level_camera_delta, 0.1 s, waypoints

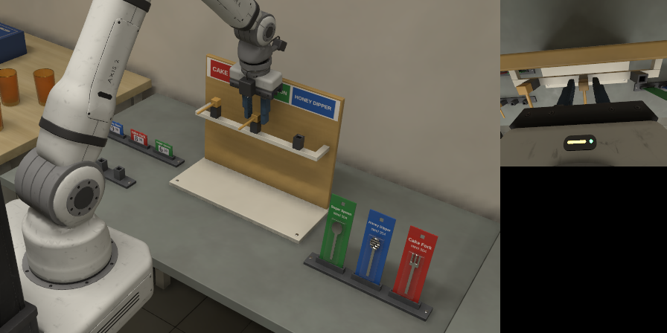R 51 704 1284, 7 99 11, 83 0 -55, 34. Camera 933, 3 55 83, 100 -5 0

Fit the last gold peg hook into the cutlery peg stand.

R494475496500500500500
